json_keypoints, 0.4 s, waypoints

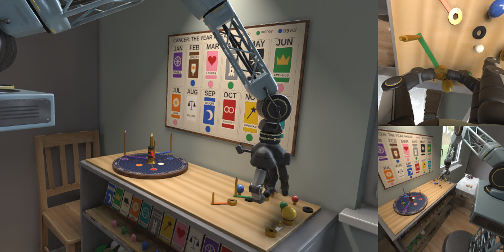R 606 -502 957, 0 1 -100, 100 -2 0, 22, tips 0 -25 157, 30 107 171, 0 21 159, -30 102 173. Camera -181 -782 1301, 80 58 -16, 59 -80 5
{"arm": {"points": [605.7, -502.6, 1076.8, 585.0, -501.4, 956.7, 627.1, -502.1, 956.8], "thumb": [0.0, -24.6, 156.7], "index": [30.3, 107.0, 171.0], "middle": [0.0, 20.8, 159.1], "ring": [-30.3, 102.4, 172.7]}}

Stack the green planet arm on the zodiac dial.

{"arm": {"points": [607.4, -502.0, 1080.5, 593.0, -501.5, 960.5, 620.7, -502.0, 960.4], "thumb": [0.0, -7.3, 147.8], "index": [30.3, 108.4, 170.0], "middle": [0.0, -7.0, 143.2], "ring": [-30.3, 97.3, 175.8]}}
